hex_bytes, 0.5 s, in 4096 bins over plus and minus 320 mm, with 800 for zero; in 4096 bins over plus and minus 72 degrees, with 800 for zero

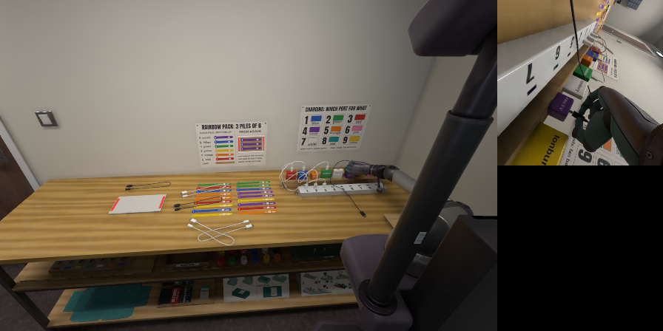R 595 715 1156, -7 28 96, -100 1 -8, 0, tips 18 36 106, 18 56 108, 6 45 63, -11 44 55, -22 42 51. Base. Camera 823, 0 52 85, 100 0 0

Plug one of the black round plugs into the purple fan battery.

80F80E801800800800FFB8068247EE8087E07EC800800800800800800800800800800800800
